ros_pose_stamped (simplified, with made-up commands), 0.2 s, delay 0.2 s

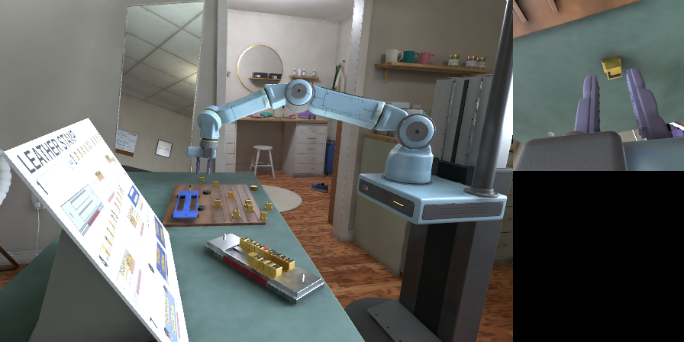R 735 -248 47, 8 -1 -100, 99 -10 8, 26. Base. Camera 840 942 312, -24 -95 -21, -97 23 4
pose: {position: {x: 0.7347, y: -0.2483, z: 0.0471}, orientation: {x: 0.742, y: 0.669, z: 0.027, w: 0.030}}
gripper: {position: 0.0259}
base: {forward: 0.0000, left: 0.0000, turn_left: 0.000}

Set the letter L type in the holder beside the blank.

pose: {position: {x: 0.7418, y: -0.2514, z: 0.0267}, orientation: {x: 0.735, y: 0.677, z: 0.027, w: 0.029}}
base: {forward: 0.0000, left: 0.0002, turn_left: 0.000}
